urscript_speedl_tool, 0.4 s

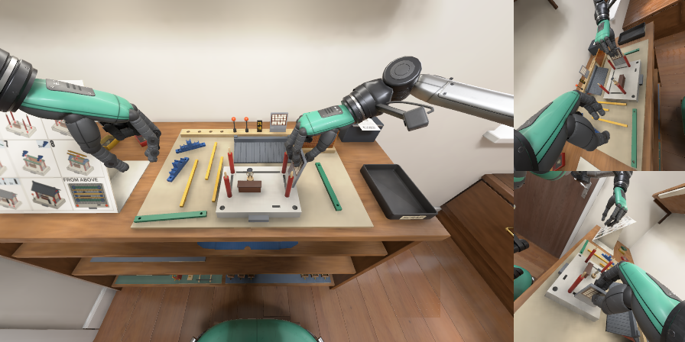R 102 276 294, -23 97 -6, -97 -23 1, 1, tips 15 39 124, 24 55 126, 7 56 125, -11 43 56, -22 42 51. L -211 203 220, -1 100 1, -76 0 -65, 30, tips 15 -25 125, 24 -69 126, 6 -69 125, -10 -40 66, -21 -39 60. Base. Head 0 33. Camera 391, 0 73 68, 100 0 0

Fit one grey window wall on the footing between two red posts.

speedl(in_tool([0.005, 0.010, 0.010, -0.02, 0.02, 0.02]), a=5) # right
rq_move(255) # right
set_thumb([0.000, 0.000, 0.000]) # right
set_index([0.000, 0.000, 0.000]) # right
set_middle([0.000, 0.000, 0.000]) # right
set_ring([0.000, 0.000, 0.000]) # right
set_little([0.000, 0.000, 0.000]) # right
speedl(in_tool([0.000, 0.000, 0.000, 0.00, 0.00, 0.00]), a=5) # left
rq_move(176) # left
set_thumb([0.000, 0.000, 0.000]) # left
set_index([0.000, 0.000, 0.000]) # left
set_middle([0.000, 0.000, 0.000]) # left
set_ring([0.000, 0.000, 0.000]) # left
set_little([0.000, 0.000, 0.000]) # left
set_base([0.000, 0.000, 0.000])
set_head([0.00, 0.00])
